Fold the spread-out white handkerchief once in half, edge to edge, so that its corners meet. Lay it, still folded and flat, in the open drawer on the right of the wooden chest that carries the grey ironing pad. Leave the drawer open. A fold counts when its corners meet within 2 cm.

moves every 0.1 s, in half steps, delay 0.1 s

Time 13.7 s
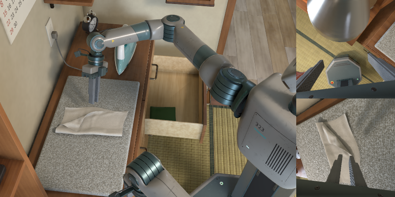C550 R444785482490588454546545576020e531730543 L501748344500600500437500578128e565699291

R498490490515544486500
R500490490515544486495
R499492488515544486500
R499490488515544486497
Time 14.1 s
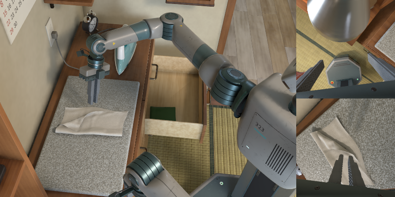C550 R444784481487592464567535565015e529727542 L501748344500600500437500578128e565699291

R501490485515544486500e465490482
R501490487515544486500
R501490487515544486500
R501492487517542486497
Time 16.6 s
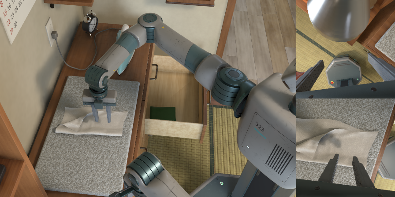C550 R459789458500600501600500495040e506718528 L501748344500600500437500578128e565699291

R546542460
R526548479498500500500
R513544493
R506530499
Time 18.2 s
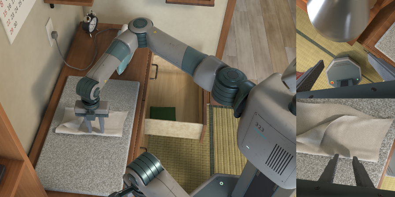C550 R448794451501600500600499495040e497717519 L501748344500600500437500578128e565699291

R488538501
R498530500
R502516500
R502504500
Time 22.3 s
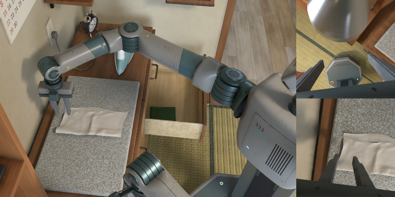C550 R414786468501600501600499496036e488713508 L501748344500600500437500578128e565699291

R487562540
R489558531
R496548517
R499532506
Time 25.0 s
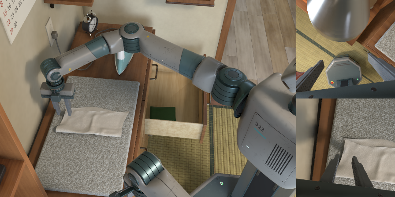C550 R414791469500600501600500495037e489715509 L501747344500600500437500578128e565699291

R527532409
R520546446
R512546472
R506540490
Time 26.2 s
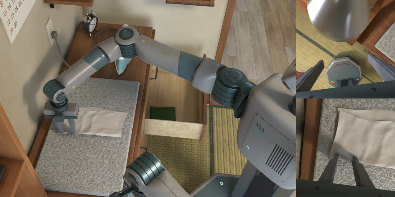C550 R419800453500600501600500495040e485716503 L501748344500600500437500578128e565699291

R490440527500500500497
R482452552
R473470573
R471488573
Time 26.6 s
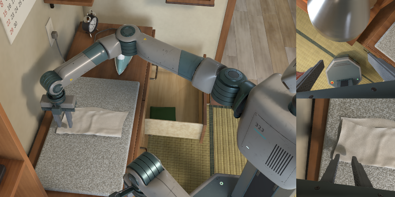C550 R416792458500600500600500495035e486715505 L501747344500600500437500578128e565699291

R476494563
R485496539
R495496520
hold
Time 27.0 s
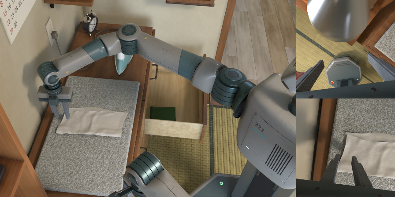C550 R412792467501600500600499495035e487715507 L501748344500600500437500578128e565699291

hold
hold
R529498493
R557498482
R592498471
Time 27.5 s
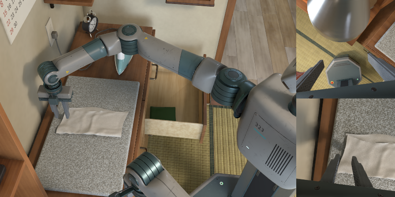C550 R413792467501600501600499495035e488715507 L501748344500600500437500578128e565699291

R616500461500500500503
R632500457
R639502453
R641502453
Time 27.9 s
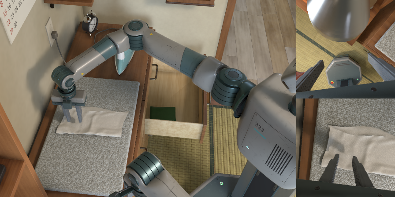C550 R429792462500600501600500495038e494716516 L501748344500600500437500578128e565699291

R643502452
R643502452
R639502455
R622500462
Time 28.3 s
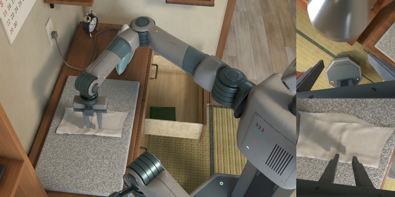C550 R450793454500600501600501495038e500717523 L501748344500600500437500578128e565699291

R598504470
R563522480
R534542489
R515544494
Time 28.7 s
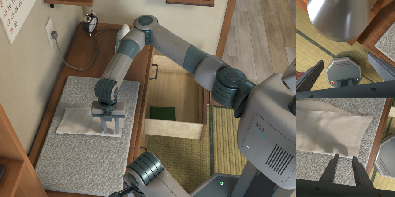C550 R467794449500600501600500495038e503718525 L501748344500600500437500578128e565699291

R506536499
R504520499
R504510499
hold
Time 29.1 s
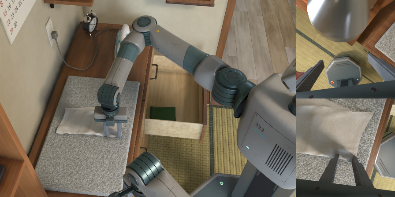C550 R468800448501600501600499495038e502718524 L501748344500600500437500578128e565699291

R502498500
R502476500
R496454501
R464452503
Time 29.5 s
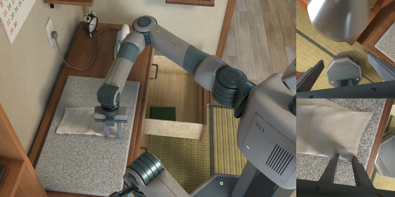C550 R468800448501600501600499495038e502718524 L501748344500600500437500578128e565699291

R425464506
R393480510
R385492510
R416514508e470494468 Le497502505
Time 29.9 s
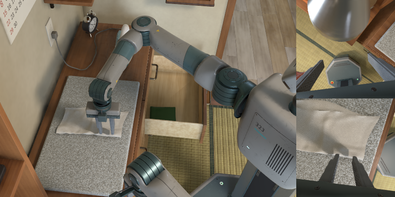C550 R459794449501600500600499495038e500718522 L501747344500600500437500578128e565699291

R453536503e478496477
R484540502
R496534501
R500520502
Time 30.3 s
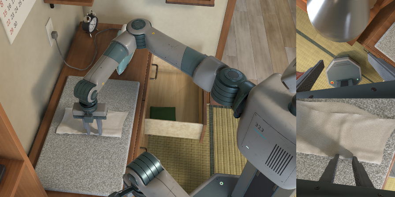C550 R448798450501600501600499495038e496717518 L501748344500600500437500578128e565699291

hold
hold
R502498501
R502476501
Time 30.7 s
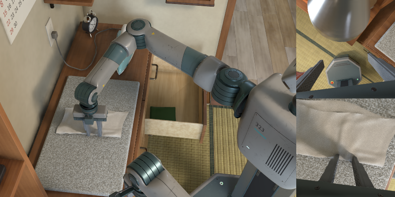C550 R448800450501600501600499495038e496717518 L501747344500600500437500578128e565699291

R499454502
R483452508
R461466518
R436482532
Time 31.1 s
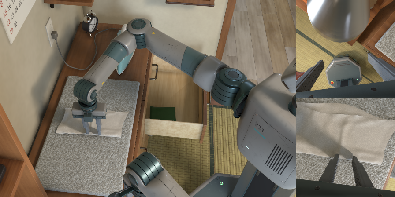C550 R447796451501600501600500495038e497717519 L501748344500600500437500578128e565699291

R414490542500500500497
R401492549
R397494550
R396492553
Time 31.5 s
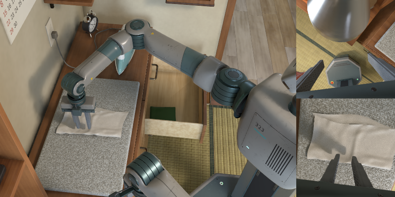C550 R434794457502600500600498495035e494716516 L501748344500600500437500578128e565699291

R397492550e465492451
R410492545e465492451
R428494534e471492458
R456494523
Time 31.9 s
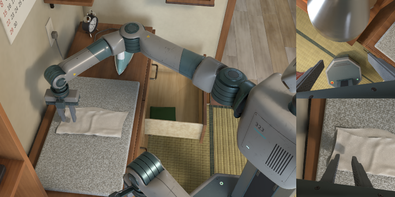C550 R418793465502600500600498495035e489715509 L501747344500600500437500578128e565699291

hold
hold
hold
hold
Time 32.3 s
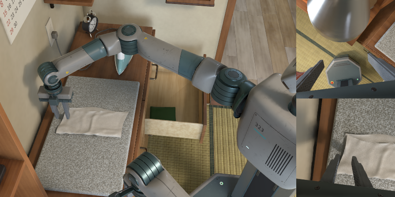C550 R412793468501600500600499495035e487715507 L501748344500600500437500578128e565699291

R500504500501500494492
R498512500499500488500
R500524498
R502534500
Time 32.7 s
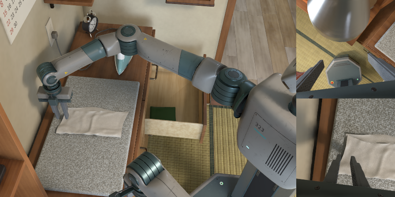C550 R412794468504600500600496495027e486715505 L501747344500600500437500578128e565699291

R502532500
R502526501
R502518500500500500500
R504514499
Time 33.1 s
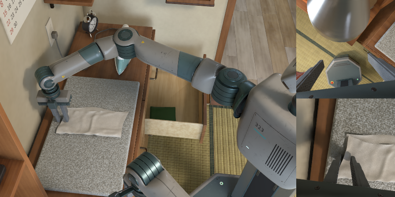C550 R411799468507600500600494495027e484716502 L501748344500600500437500578128e565699291

R510508500
R516502500500500500486
R522502499
R525502500
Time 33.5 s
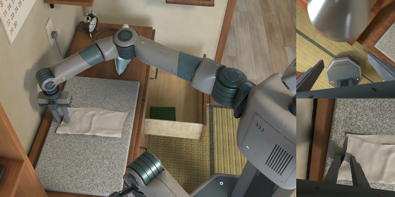C550 R412801468506600500600494495027e484717503 L501748344500600500437500578128e565699291

R518502500500500500493
R512502499500500500494
R506502501500500500495
hold
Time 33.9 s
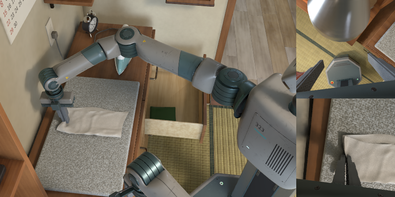C550 R414800467506600500600494495005e486717505 L501748344500600500437500578128e565699291

hold
hold
hold
hold
hold
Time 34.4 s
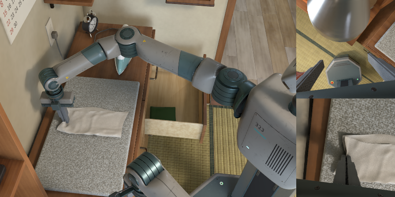C550 R415800467506600500600494495002e486717505 L501748344500600500437500578128e565699291

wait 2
Re494514493
Re497522495 Le499502502
Re499530496
Re499534496
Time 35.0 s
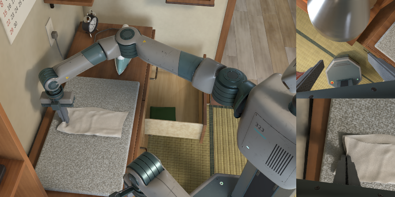C550 R415800467506600500600494495002e486718505 L501748344500600500437500578128e565699291

hold
Re501532498
hold
Re499536494
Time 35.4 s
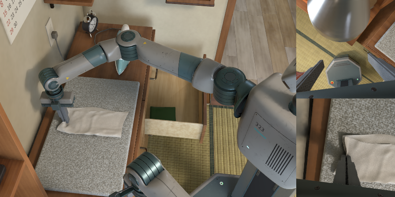C550 R415800467506600500600494495002e486722505 L501748344500600500437500578128e565698291

Re498538492
hold
Re498534492
Re498540490
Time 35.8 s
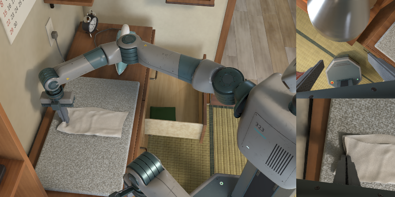C550 R415800467506600500600494495002e487727506 L501748344500600500437500578128e565698291

Re500544490
Re499544488
Re499540488
Re499542486
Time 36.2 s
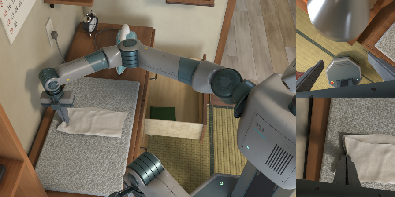C550 R415800467506600500600494495002e487732505 L501747344500600500437500578128e565699291

Re498544484
Re497548480
Re499552478
Re500556475
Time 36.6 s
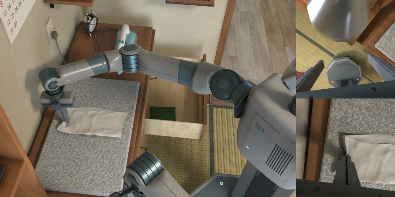C550 R415800467506600500600494495002e488738504 L501748344500600500437500578128e565699291

Re499558471
Re499556469
Re498556466
Re499556463
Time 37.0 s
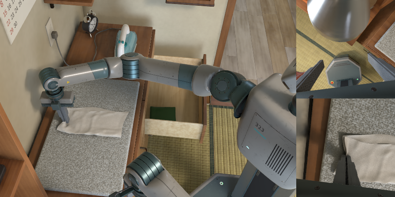C550 R415800467506600500600494495002e488746501 L501748344500600500437500578128e565699291

Re497558455
Re496558451
Re497550455
hold
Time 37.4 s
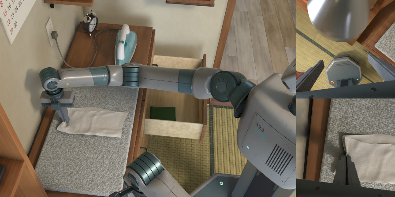C550 R415800467506600499600494495002e488755496 L501748344500600500437500578128e565699291

hold
hold
hold
hold
L504496499
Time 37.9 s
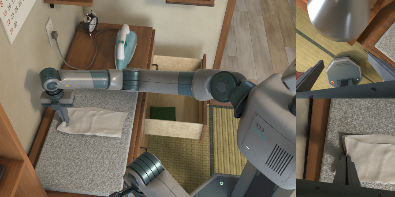C550 R415800467506600500600494495002e488758492 L501748344500600500437500578128e565699291

R504492499e498492492 L504488499e499490502
R504476499e498476492 L502472500e499474502
R504458499e498458492 L502454500e497456503
R504438501e497444495 L504438501e497444505
R504426501e495436495 L504430501e497438505
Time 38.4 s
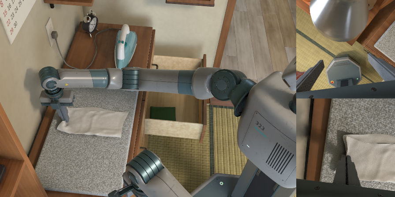C550 R415798467507600500600493495002e488755492 L501744344500600500437500578128e565695291

R504426501e495436495 L504430501e497438505
R504430499e495436495 L504432499e497438505
R502438500e497440495 L504438499e497442505
R502440500e497440495 L504440499e497444505
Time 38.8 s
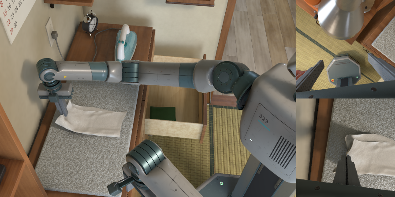C550 R415787468507600500600493495002e488745492 L501733344500600500437500578128e565685291

R502442500e496442493 L504444499e497446503
R504438499e497440495 L504440499e497444505
R504440499e497442495 L502442500e497446505
R504450499e499448494 L502450500e497452503
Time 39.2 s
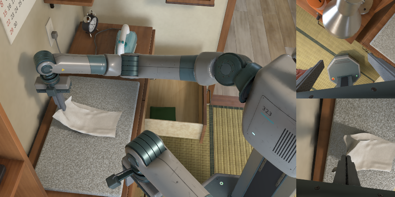C550 R415778467507600500600493495002e488736492 L501724344500600500437500578128e565675291

R504466501e498460492 L502468501e497466503
L504484501
hold
L504496499
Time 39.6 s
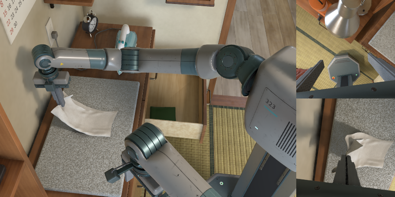C550 R415771468507600500600493495002e488729492 L501718344500600500437500578128e565669291

hold
hold
hold
R518474500501502506500e512488530
R535452502501504514500e525472568
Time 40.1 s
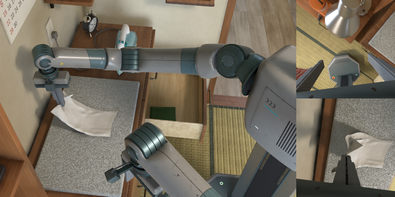C550 R415771467506600500600494495002e489729492 L501718344500600500437500578128e565668291

R557424505501506522500e544444611
R575408504500508527500e555426624
R583402502499508529500e559428615
R587404501499506529500e557450591
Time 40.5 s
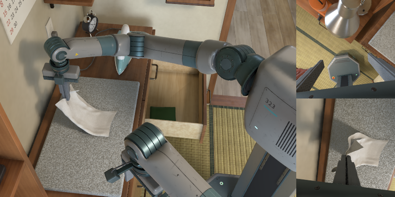C550 R423760469493600502599507492002e495722507 L501718344500600500437500578128e565669291

R589410503500506525500e553484563
R598410513501504520500e551504549
R602416520502504516500e548502546
R602424528501502512500e548494546
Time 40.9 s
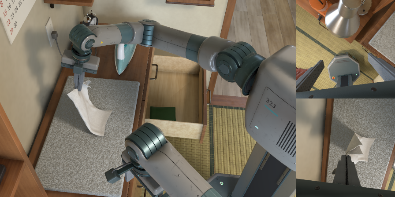C550 R437746469479598502597521489002e504718520 L501718344500600500437500578128e565669291

R598434529502502508500e547474550
R593442533501502506500e550462554
R589450534503500503500e553458555
R587456536503500503500e556460552
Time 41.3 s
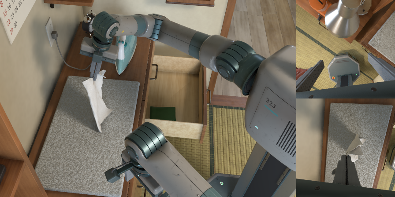C550 R452736474473596503596527488002e513717528 L501718344500600500437500578128e565669291

R589460542501502504500e567466554
R591466552501504504500e580474557
R596472563499508502500e594482557
R602480580498512500500e610492555
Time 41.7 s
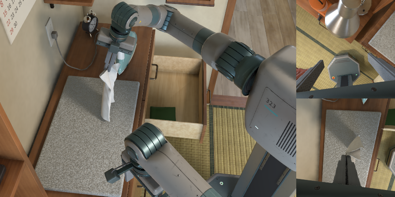C550 R466730481471596503595529488002e524712536 L501718344500600500437500578128e565669291

R605490594496514501500e633504554
R608498603496516501500e648514548
R607502608496516501500e656522538
R607506608496518499500e659526529
